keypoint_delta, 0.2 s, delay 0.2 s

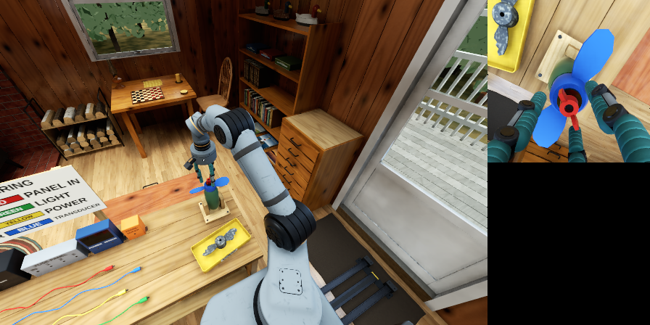R -163 673 599, 0 100 0, -99 0 -14, 55. Camera 927, 0 69 73, 100 0 0

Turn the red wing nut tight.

R500500500463500554534500446
